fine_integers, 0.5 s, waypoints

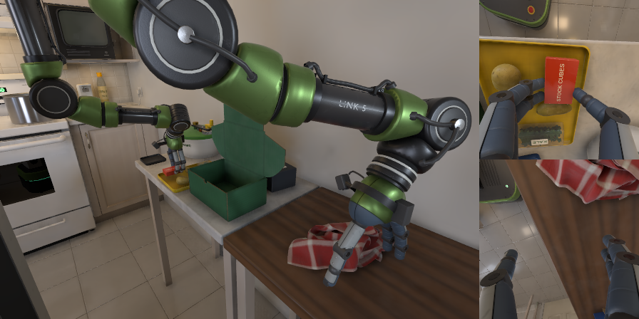R 569 -399 125, 0 0 -100, 100 0 0, 126, tips 0 -75 146, 12 74 147, -12 74 147. L 401 347 46, -2 9 -100, -17 98 9, 40, tips 0 29 145, 12 -28 146, -12 -28 146. Base. Camera 250 -603 436, 39 85 -36, 91 -42 -2
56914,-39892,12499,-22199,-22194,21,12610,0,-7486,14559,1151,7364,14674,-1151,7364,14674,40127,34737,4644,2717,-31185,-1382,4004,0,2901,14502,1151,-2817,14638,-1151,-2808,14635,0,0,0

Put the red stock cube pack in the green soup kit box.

56877,-39905,12515,-22199,-22193,7,12610,0,-7483,14560,1151,7361,14675,-1152,7361,14675,44635,24254,13827,-5921,-30950,-1034,2506,0,2153,14338,1151,-2072,14465,-1152,-2066,14463,-7,-6,-2
